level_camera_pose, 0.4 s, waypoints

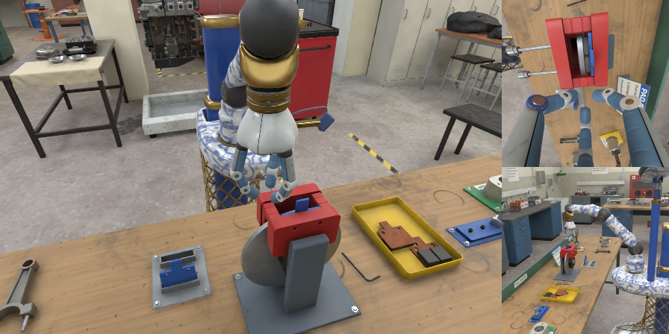R 23 307 384, 1 100 0, -33 0 -94, 26, tips 0 -22 146, 18 11 146, -18 10 146. Base. Camera 608, -1 56 83, 100 1 0
R506577346501600500467500406026t500500500i500500500m500500500 B500500500

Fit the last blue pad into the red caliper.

R488579346501600500415500448027i501500500m499500500
